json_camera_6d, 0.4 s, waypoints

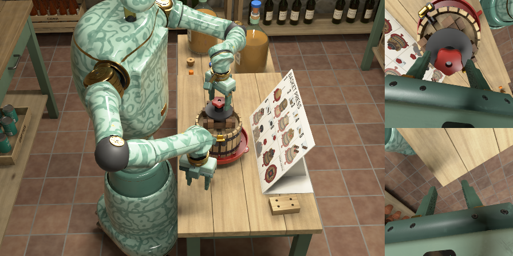R 19 183 1492, 2 71 70, 94 22 -25, 50. L 100 -97 1675, 2 71 70, -68 -51 53, 70. Base. Camera 1366, -1 -71 -70
{"right": {"position": [0.019, 0.183, 1.492], "rotation": [0.329, -0.664, 0.672, 0.944, 0.220, -0.245], "gripper": 0.050}, "left": {"position": [0.100, -0.097, 1.675], "rotation": [-0.733, 0.485, -0.477, -0.680, -0.506, 0.531], "gripper": 0.070}, "base": [0.000, 0.000, 0.000]}

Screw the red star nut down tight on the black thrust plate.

{"right": {"position": [0.019, 0.183, 1.492], "rotation": [0.329, -0.664, 0.672, 0.944, 0.219, -0.245], "gripper": 0.050}, "left": {"position": [0.100, -0.097, 1.676], "rotation": [-0.493, 0.616, -0.615, -0.870, -0.336, 0.360], "gripper": 0.070}, "base": [0.000, 0.000, 0.000]}
